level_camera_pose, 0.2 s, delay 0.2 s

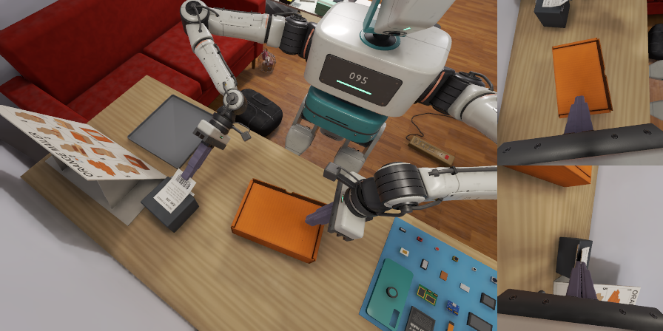R -184 634 310, -56 45 -69, -28 -89 -35, 0. L 160 594 164, -31 95 5, 36 7 93, 0. Base. Camera 735, 0 88 48, 100 0 0
R454659328444545431472411465000 L540649291469595505536507593000 B500500500

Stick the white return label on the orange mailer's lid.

R465640333451557434467418453000 L540648291469595505536507593000
